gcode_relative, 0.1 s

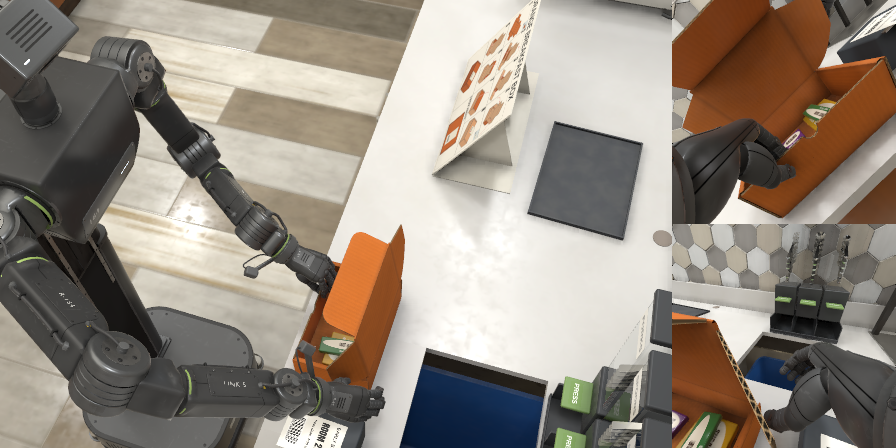R 653 -143 1025, 5 59 -81, 100 -8 0, 48, tips 11 11 104, 18 71 105, 3 72 105, -10 72 102, -23 74 92. L 502 60 954, 28 -3 -96, -96 9 -28, 0, tips 12 -35 104, 18 -44 106, 4 -45 105, -11 -43 101, -23 -45 91. Base. Camera 815 -641 2323, -20 53 -83, 95 32 -3

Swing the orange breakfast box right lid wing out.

T1 G91 G1 X-1.9 Y9.4 Z4.2 A0.0 B-0.1 C0.8 S52.1
T1 M100 (thumb) -0.2 -1.2 -0.2
